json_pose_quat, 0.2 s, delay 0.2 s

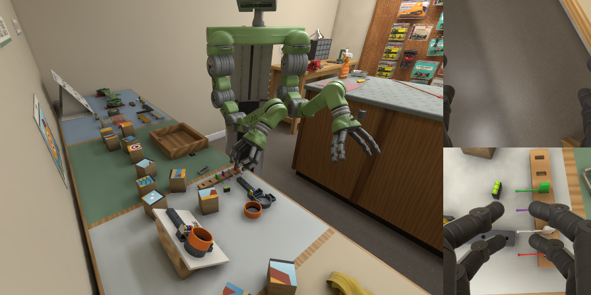R 576 -174 955, 36 -61 -71, -87 -50 -1, 22, tips 18 -19 147, 18 19 147, -18 20 146, -18 -20 146. L 662 230 1022, 70 12 -71, 17 -99 0, 126, tips 18 74 147, 18 -74 147, -18 -74 147, -18 74 147. Base. Camera 1262 -306 1430, -86 8 -50, 10 100 0
{"right": {"position": [0.576, -0.174, 0.955], "rotation": [0.187, 0.799, -0.464, 0.334], "gripper": 0.022, "thumb": [0.018, -0.019, 0.147], "index": [0.018, 0.019, 0.147], "middle": [-0.018, 0.020, 0.146], "ring": [-0.018, -0.020, 0.146]}, "left": {"position": [0.662, 0.230, 1.022], "rotation": [0.033, -0.920, -0.080, -0.382], "gripper": 0.126, "thumb": [0.018, 0.074, 0.147], "index": [0.018, -0.074, 0.147], "middle": [-0.018, -0.074, 0.147], "ring": [-0.018, 0.074, 0.147]}, "base": [0.000, 0.000, 0.000]}

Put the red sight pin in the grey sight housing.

{"right": {"position": [0.534, -0.186, 0.930], "rotation": [0.189, 0.803, -0.455, 0.334], "middle": [-0.018, 0.019, 0.146], "ring": [-0.018, -0.019, 0.146]}, "left": {"position": [0.663, 0.230, 1.021]}}
